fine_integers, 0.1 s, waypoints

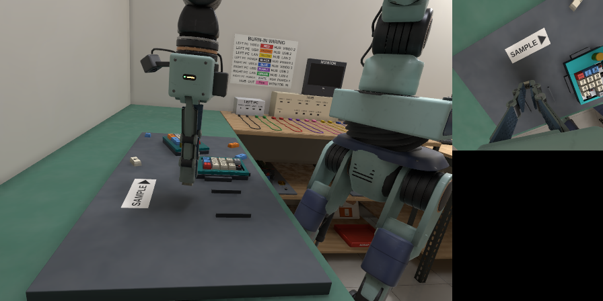R 570 -9 88, 2 1 -100, -57 -82 -2, 13. Camera 748 374 253, -52 -80 -29, -85 52 10
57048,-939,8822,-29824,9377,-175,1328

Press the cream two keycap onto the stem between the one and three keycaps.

54300,-2651,8702,-28580,12906,-9,2
